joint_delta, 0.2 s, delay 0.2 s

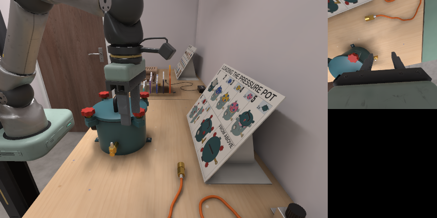R joints 10 29 -27 78 13 77 154, 538 -260 216, 0 1 -100, -18 -98 -1, 53. Torso joints 480. Base. Camera 616 -622 396, 0 91 -42, 100 1 1

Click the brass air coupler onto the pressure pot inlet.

R504501505502503494484500 B500502500
